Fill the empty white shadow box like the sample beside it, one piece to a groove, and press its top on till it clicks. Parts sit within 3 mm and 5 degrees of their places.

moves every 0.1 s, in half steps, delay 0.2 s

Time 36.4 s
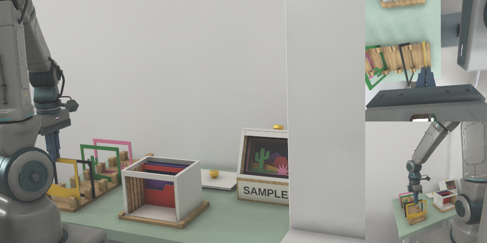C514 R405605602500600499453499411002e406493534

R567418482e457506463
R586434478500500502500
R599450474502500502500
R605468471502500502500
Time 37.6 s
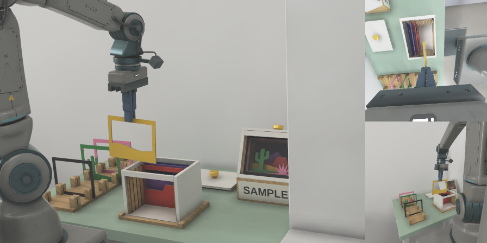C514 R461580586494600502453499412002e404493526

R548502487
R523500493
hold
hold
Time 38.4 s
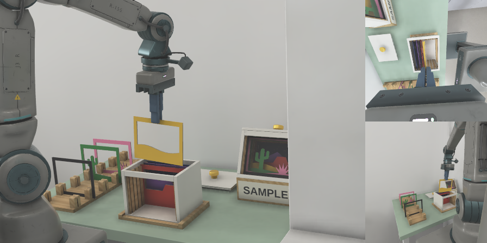C514 R476580582493600503453499412002e413493530

R506516499
R507510497
R505508497
R502508498
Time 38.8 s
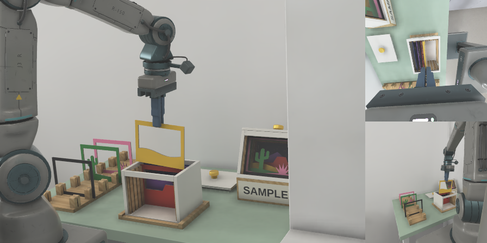C514 R477583582493600503453499412002e415493531

R500508500
R498508502498500498500
hold
hold
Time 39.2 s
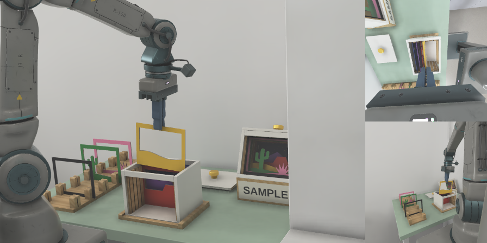C514 R477585582493600503453499412002e416493531

hold
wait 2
R498504500498500498500
R496510501499500496500
R494516501499500496500
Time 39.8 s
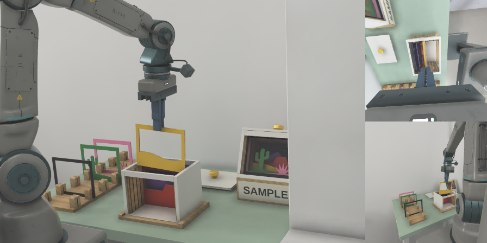C514 R476585582494600502453499412002e415493531

R494522501499500496500
R496540501497500495500
R495560503497500495500
R498576502
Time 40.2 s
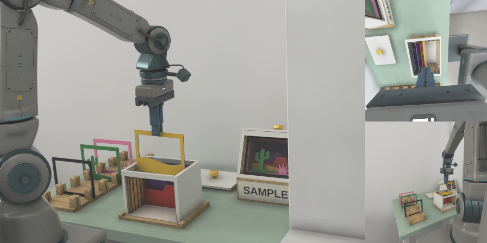C514 R475589582498600501453500412002e415493531

R500582500
R500574500
R500558502
R498536500
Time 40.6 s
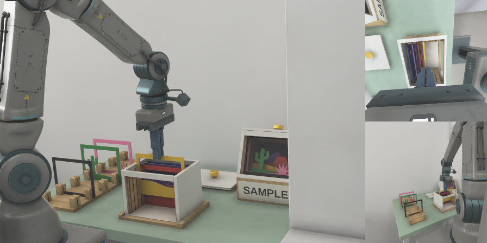C514 R475606582499600499453499412002e422494535

R498520500
R500510500
R500504500500500500510
R500504500500500500506
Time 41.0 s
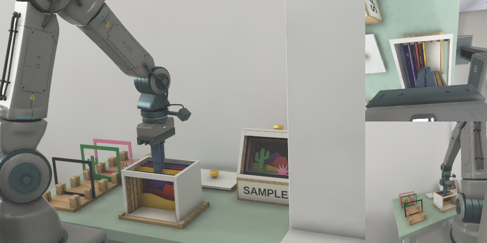C514 R475613582499600500453499412002e427496538

hold
R500500500
hold
hold
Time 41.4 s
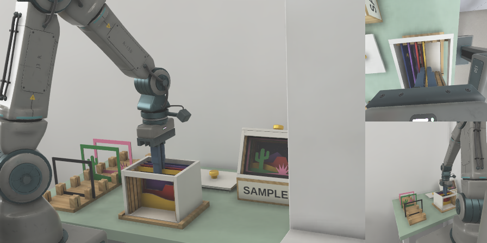C514 R475613582499600500453499412005e427496538

hold
R500476500
R495454503
R480444523
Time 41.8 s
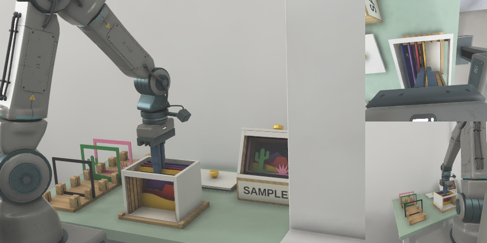C514 R475613582499600500453499412005e427496538

R463448549500500500529
R447468569
R440490580
R435502584
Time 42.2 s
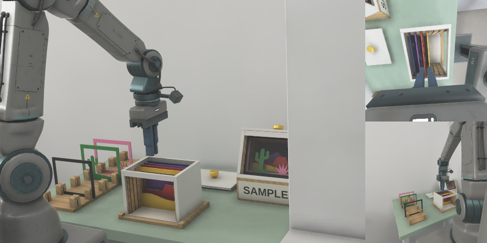C514 R468601592500600500453500412034e420494536

R437504586
R435506584
R435506584e523512540
R437504584
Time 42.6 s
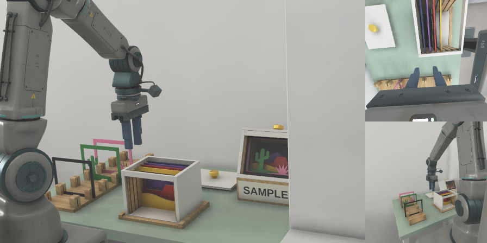C514 R454602610500600499453499412034e422496543

R437504584
R433506583
R435506584
R440504578
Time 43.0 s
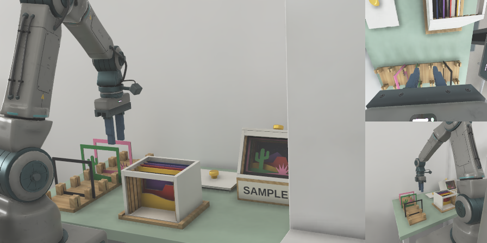C514 R442603626500600499453499412034e426498551

R447504571
R460502555
R473502534
R488500516
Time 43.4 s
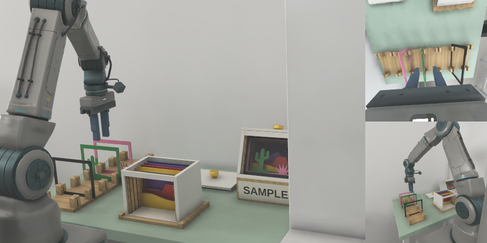C514 R429604643500600499453499412034e427504566

hold
R500500500
hold
hold
R500510500
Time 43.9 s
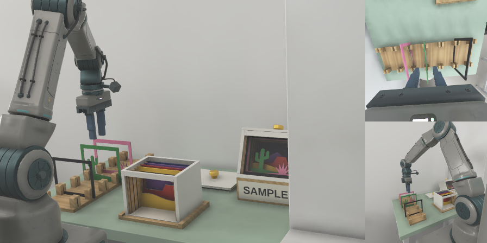C514 R427604645500600499453499412034e426505567

R500520500500500500491
R498532500
R498536500500500500493
R500530500
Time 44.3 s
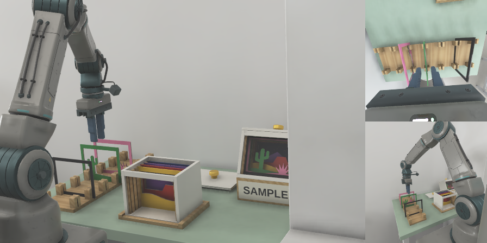C514 R427608645500600499453499412025e427506569

R500520500
R500508500
hold
hold
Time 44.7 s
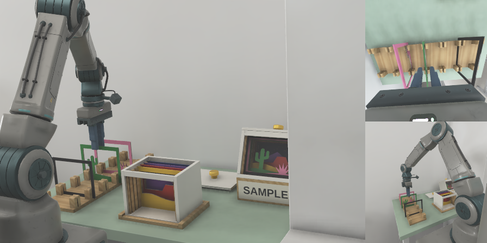C514 R427613645500600499453499412018e428507571

R502500500500500500481
hold
hold
hold
hold
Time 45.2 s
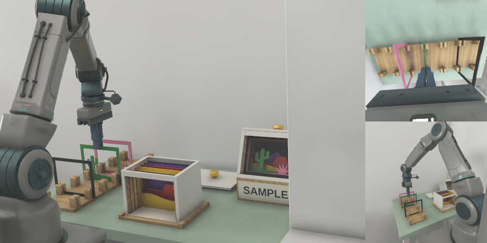C514 R427613645500600499453499412002e428507571

hold
R500476500e504496488
R500450498
R505422493
R512408484
R525408465
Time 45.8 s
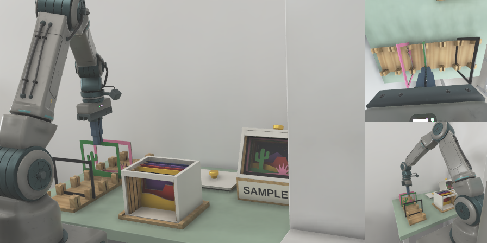C514 R427608645500600499453499412002e428506568

R540420445
R549434430500500502500
R553448425
R558464420500500502500
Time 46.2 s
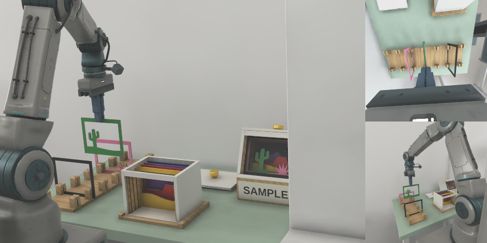C514 R432589638500600500453500412002e423500556

R561476416500500502500
R561486412499500504500
R563494412501500504500
R563498412
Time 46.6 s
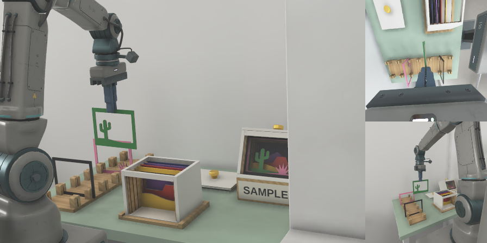C514 R444580621498600500453499412002e418495541

R564500410500500502500
R564502410500500502500
R563504412502500502500
R558502418502500502500
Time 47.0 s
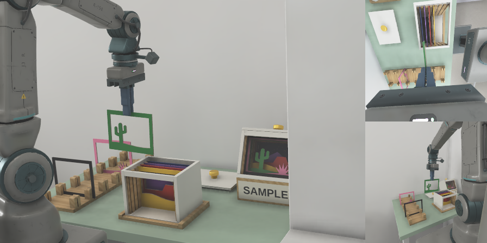C514 R459579599495600502453499412002e411493531

R553502425500500502500
R541502441
R528502460
R513500482
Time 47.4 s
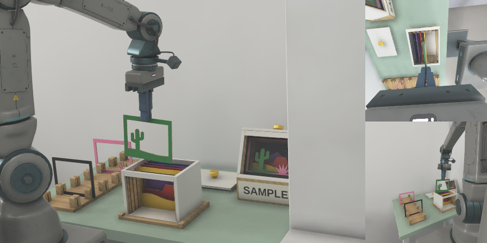C514 R471580582493600503453500411002e410493528

R505500495
hold
hold
R500508500
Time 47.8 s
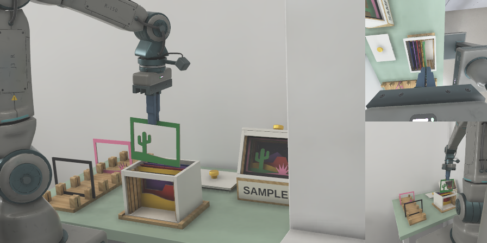C514 R474580579493600503454499411002e411493528

R502516500502502502500
R504516499
R507510495500500500500
R505508497
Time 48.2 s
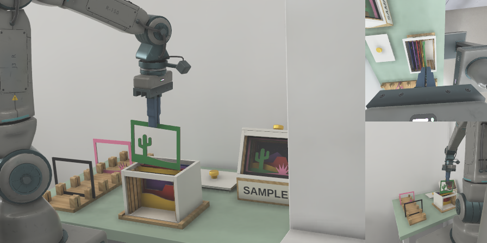C514 R474583578492600504453499412002e412493529

R502508498
R500510502
R498508502498500498500
R496506501
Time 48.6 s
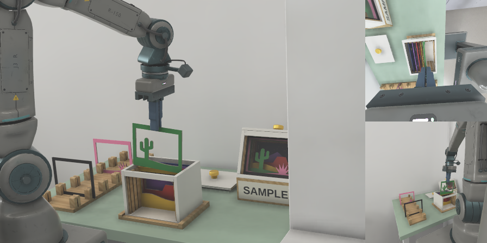C514 R475585578493600503453499412002e413493529

R498502500
hold
hold
R498502502500500498500
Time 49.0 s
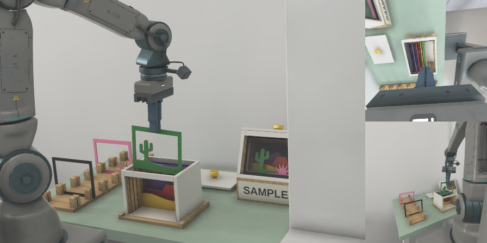C514 R475585578494600503453499412002e412493529

R496506501499500496500
R495512503497500493500
R495522503
R495542503499500496500
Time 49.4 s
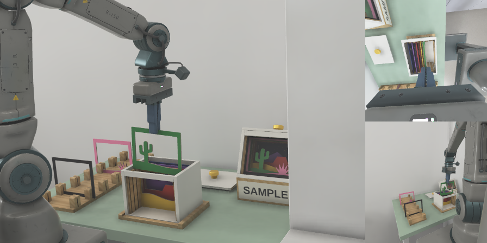C514 R474587578496600502453500412002e412493529

R496560501499500496500
R498576502
R498582500
R500574500
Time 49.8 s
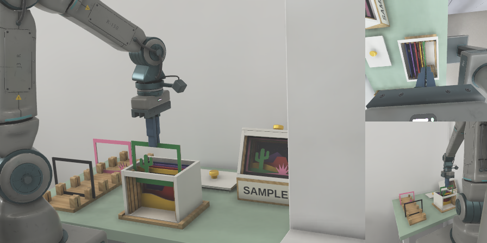C514 R473599579499600500453500412002e416493532

R500556500
R498536500
R498522500
R500510500
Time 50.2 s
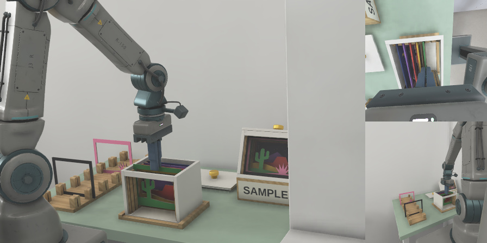C514 R473611579499600500453500412002e422495536

R500502500500500500510
R500500500500500500506
R500500500
hold
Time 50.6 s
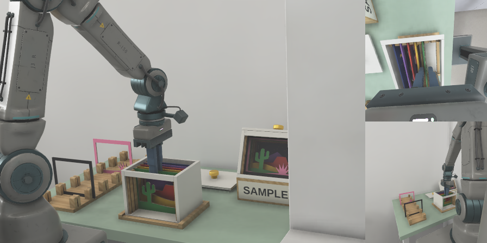C514 R473613579499600500453500412007e424495537

hold
hold
hold
R500478500
R497456504
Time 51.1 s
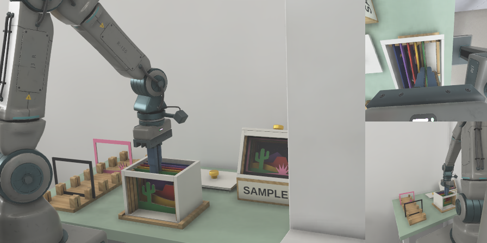C514 R473613579499600500453500412005e424495537

R486444526
R474448555500500500529
R464468580
R456490591
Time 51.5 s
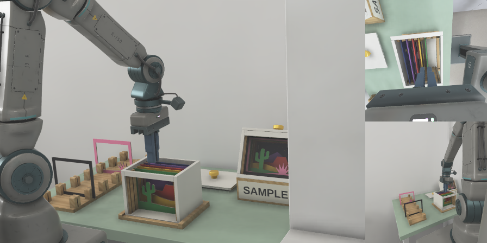C514 R470602584499600500453500412005e418494534

R454502594
R454504594e531510539
R454504594
R456504595500500500500
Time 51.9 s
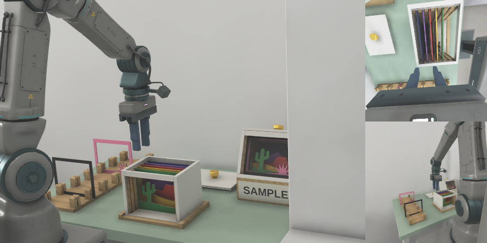C514 R462601602499600500453500412034e420495539

R454504596
R454504594
R454504592
R454504594
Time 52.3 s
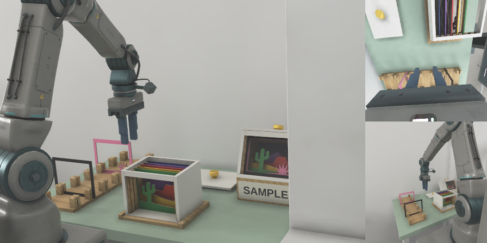C514 R452602622500600499453499412034e427498550

R456504595
R456504593
R457504587
R460504579
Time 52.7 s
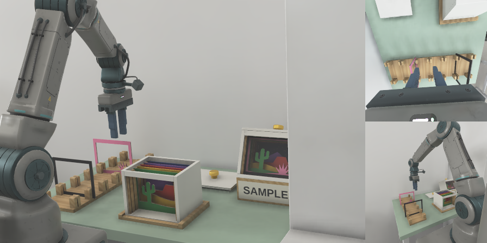C514 R441603645500600499453499412034e430506567

R471504560
R482502540
R491500519
R497500506500500500500
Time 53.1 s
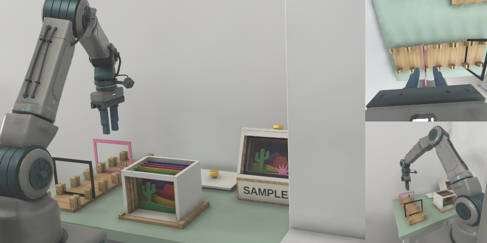C514 R435604658500600499453499412034e429511576

hold
hold
R500510498
R500520498500500500491
R500532500
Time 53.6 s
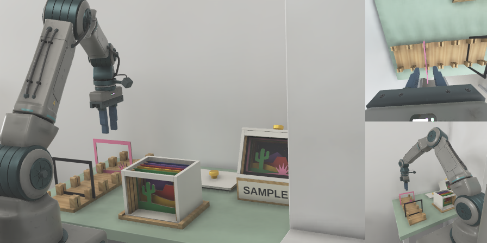C514 R434604660500600499453499412034e429513578

R500536500500500500493
R500530500
R500520500e510506503
hold
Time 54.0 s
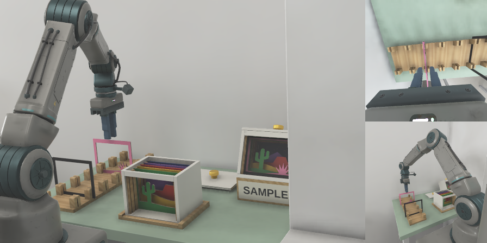C514 R434611659500600499453499412018e430515581

hold
R500500500
R500500500500500500481
hold
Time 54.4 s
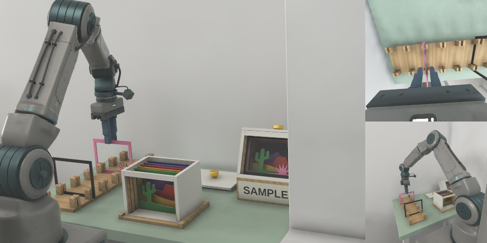C514 R434613659500600499453499412018e431515581

hold
hold
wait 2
R500476500
R502450498
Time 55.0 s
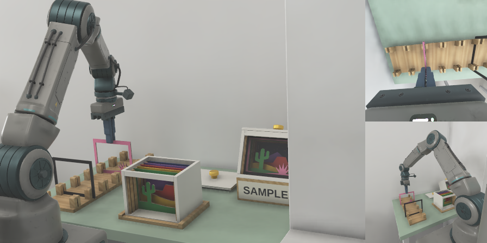C514 R434613659500600499453499412002e431515581

R505422493
R512408484
R527410466
R540420445
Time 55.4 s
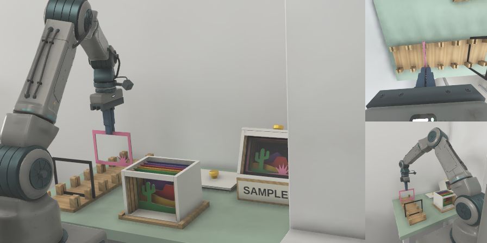C514 R435603659500600499453499412002e430512578

R547434430
R548446420500500502500
R547464412
R546476406500500502500
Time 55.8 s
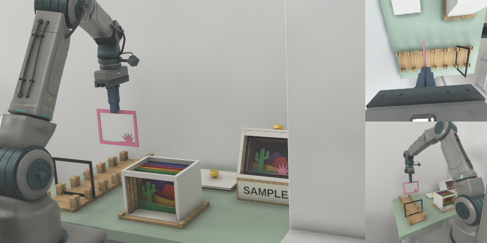C514 R443584646500600500453499412002e427502561

R542486403502500502500
R541492401502500502500
R539496399500500502500
R539500401499500504500
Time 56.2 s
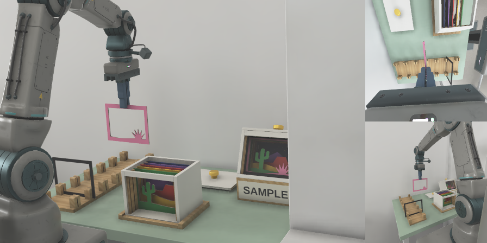C514 R452580629498600501453500412002e423497549

R539502401
R539502399500500502500
R537502398500500502500
R537502400500500502500
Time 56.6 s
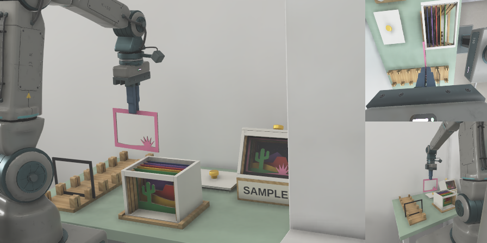C514 R461580604496600502453499412002e414493534

R536502404500500502500
R533502412500500502500
R526500433500500502500
R517500456
